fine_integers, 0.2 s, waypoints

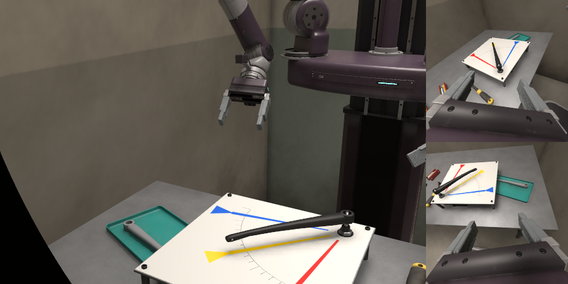R 320 -230 199, 72 21 -66, 31 -95 4, 90. L 349 212 206, 67 -60 -44, -74 -56 -37, 94. Camera 1152 334 497, -74 -58 -33, -61 79 -2
31989,-22963,19872,-27445,-4644,-12498,8989,34928,21163,20586,21311,-13781,15627,9400

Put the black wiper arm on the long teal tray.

32442,-22470,19565,-28814,-4443,-10827,8389,34911,21168,20586,21297,-13784,15633,9400
